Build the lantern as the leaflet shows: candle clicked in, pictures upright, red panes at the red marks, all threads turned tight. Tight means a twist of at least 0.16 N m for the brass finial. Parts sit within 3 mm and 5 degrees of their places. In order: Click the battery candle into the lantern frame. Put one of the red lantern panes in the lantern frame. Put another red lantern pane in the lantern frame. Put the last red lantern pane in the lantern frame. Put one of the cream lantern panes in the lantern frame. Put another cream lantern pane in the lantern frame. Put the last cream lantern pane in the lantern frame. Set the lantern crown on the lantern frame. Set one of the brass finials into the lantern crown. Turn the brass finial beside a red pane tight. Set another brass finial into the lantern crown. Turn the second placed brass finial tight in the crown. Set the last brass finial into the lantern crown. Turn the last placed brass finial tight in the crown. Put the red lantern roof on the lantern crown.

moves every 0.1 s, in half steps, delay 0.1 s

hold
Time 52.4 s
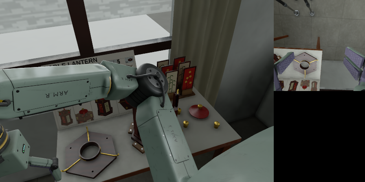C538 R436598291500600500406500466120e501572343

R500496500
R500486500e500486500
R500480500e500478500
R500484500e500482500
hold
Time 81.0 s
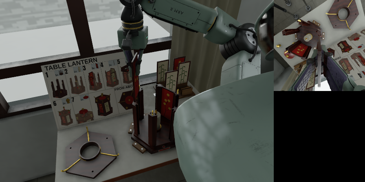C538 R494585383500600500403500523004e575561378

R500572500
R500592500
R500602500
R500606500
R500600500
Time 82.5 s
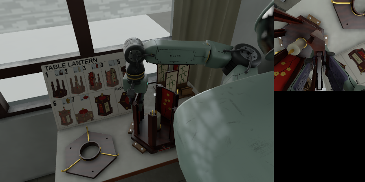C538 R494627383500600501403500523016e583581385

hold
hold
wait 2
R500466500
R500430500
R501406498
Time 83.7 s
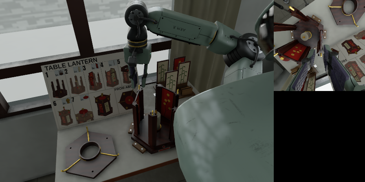C538 R498599390499600500403499524022e581570381

R553488595501532498500
R558498594501534498504
R557508590502536499500
R557514590502536501500
R559520590502536501500
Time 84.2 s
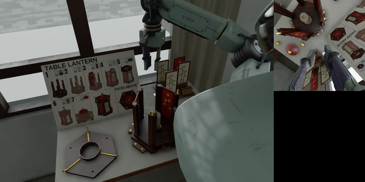C538 R512597414500600500414500552026e587571379

R561524589502536499504
R563526590501536498500
R562526587500536500500
R562526587502536501500
R560526586502536499504
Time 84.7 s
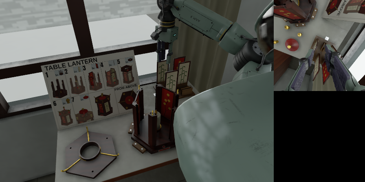C538 R528602437499600499436500576030e589574379

R560526586502534499500
R560528586502534499500
R563528585502536499500
R561528585502534499500
R550524571502522499500
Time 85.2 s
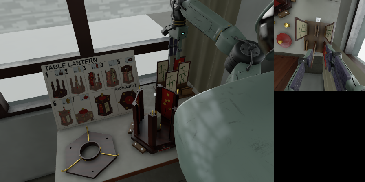C538 R544609460499600499463500593034e584577383

R538520555502512499500
R522512531
hold
hold
R500500500501500498500
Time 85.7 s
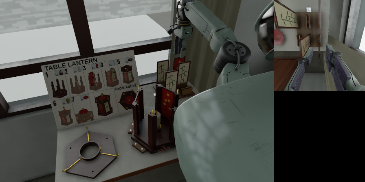C538 R551612469499600500471500596034e576579387

hold
hold
R500530500
R502558501500500500494
R501570502
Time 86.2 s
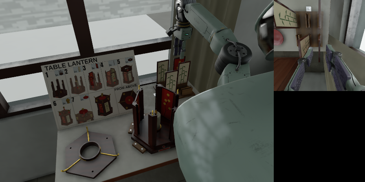C538 R551616469500600500471500596034e577580387

R500562500500500500486
R498556499
R500552500
R500532500
R500510500
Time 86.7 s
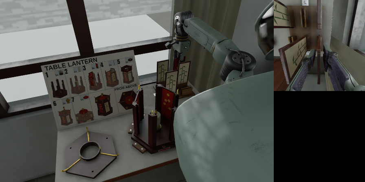C538 R551632469500600500471500596020e583588387

hold
R500500500500500500480
R500500500
hold
hold
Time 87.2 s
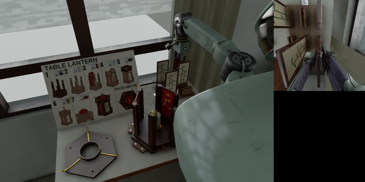C538 R551632469500600500471500596011e584589387

hold
hold
hold
hold
R500464500
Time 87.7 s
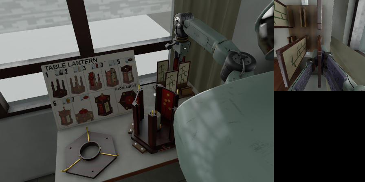C538 R551632469500600500471500596004e584589387

R500426500
R497398497
R494392492
R491388483
R486394471
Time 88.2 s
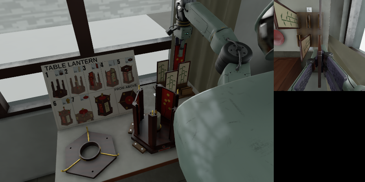C538 R551610468500600500471500596004e577579387

R476402455
R467414442
R459430426
R455448414
R453460405
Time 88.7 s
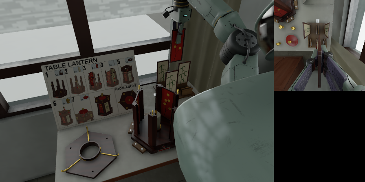C538 R542587453501600501471499596004e577567381

R454470401e541474466
R455478397
R458482396
R465488394
R470494391
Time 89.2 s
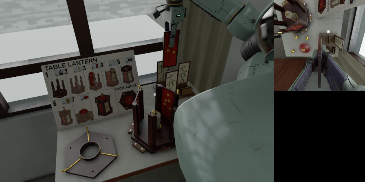C538 R530580426501600501470499596004e588560372

R476498389
R481502388
R481504386
R483504387
R481504386
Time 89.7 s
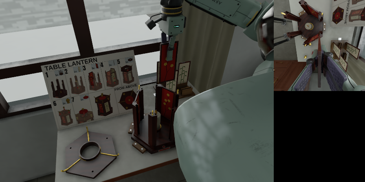C538 R524580397501600501471499596004e598557363

R481504388
R481504386e510502493
R483506389e506504500
R485508408
R488510434
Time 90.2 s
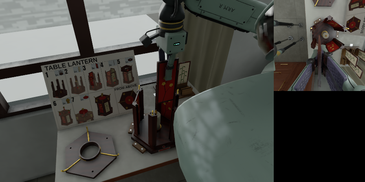C538 R519581367501600501470499596004e602555358

R494508465
R498504487
R501500498
hold
R500502500
R500512500
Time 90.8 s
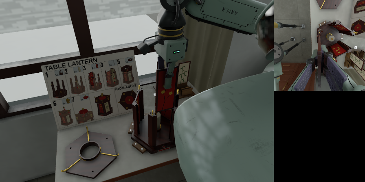C538 R518582361500600500471500596004e602554357

R500524500
R500538500
R498552499
R499574502
R499594502e512560537
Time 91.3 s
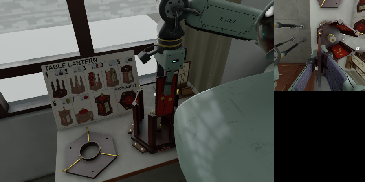C538 R518590361501600500471500596004e603557358

R500602500e511566541
R500602500
R500594500
R500588500
R500566500
